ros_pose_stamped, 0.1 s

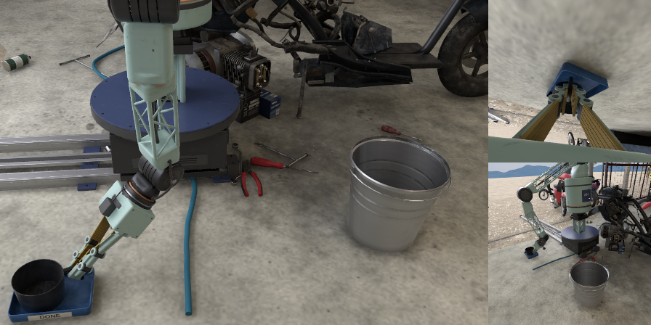R -259 -566 63, -66 -24 -72, 34 -94 0, 9. Base. Camera -52 -1490 1013, 18 81 -56, 98 -18 6
pose: {position: {x: -0.2586, y: -0.5660, z: 0.0629}, orientation: {x: 0.912, y: 0.161, z: -0.371, w: 0.065}}
gripper: {position: 0.0090}
base: {forward: 0.0000, left: 0.0000, turn_left: 0.000}

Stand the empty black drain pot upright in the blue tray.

pose: {position: {x: -0.2587, y: -0.5662, z: 0.0626}, orientation: {x: 0.912, y: 0.161, z: -0.371, w: 0.064}}
gripper: {position: 0.0403}
base: {forward: -0.0001, left: 0.0000, turn_left: 0.000}
